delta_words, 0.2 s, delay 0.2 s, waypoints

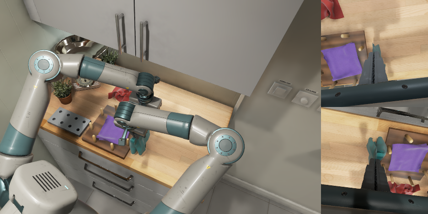R -49 914 536, 10 96 24, -92 0 39, 2. L -8 913 634, 4 99 11, 92 0 -38, 2. Base. Camera 1092, 5 79 61, 100 -6 0

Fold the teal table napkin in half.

R left 38 down 21 away 20 tipaway 0 open 1 L left 40 down 21 away 19 tipaway 0 open 3 B500500500
